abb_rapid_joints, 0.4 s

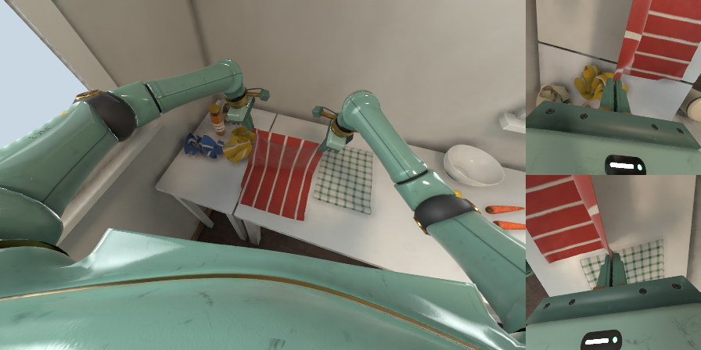R joints 46 21 -42 86 78 -112 -5, 533 -149 192, 19 13 -97, 97 -18 16, 2. L joints 74 24 -81 68 101 -84 -34, 579 123 211, 13 -20 -97, -97 17 -17, 2. Torso joints 420. Base. Head 8 60. Camera 107 9 685, 50 7 -87, 14 -99 0
T_ROB_R: MoveAbsJ [45.7,21.4,-42.3,86.1,78.3,-112.3,-4.9], vmax, fine, tool0;
T_ROB_R: g_MoveTo 1.9;
T_ROB_L: MoveAbsJ [74.1,24.0,-80.7,68.1,100.8,-83.9,-33.8], vmax, fine, tool0;
T_ROB_L: g_MoveTo 2.3;
Set_torso [420.0];
Set_base [0.0,0.0,0.0];
Set_head [8.0,59.9];

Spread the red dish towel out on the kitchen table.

T_ROB_R: MoveAbsJ [47.7,24.2,-42.4,96.9,91.8,-126.1,10.3], vmax, fine, tool0;
T_ROB_R: g_MoveTo 0.0;
T_ROB_L: MoveAbsJ [78.6,30.0,-81.3,80.9,107.0,-91.4,-23.8], vmax, fine, tool0;
T_ROB_L: g_MoveTo 0.0;
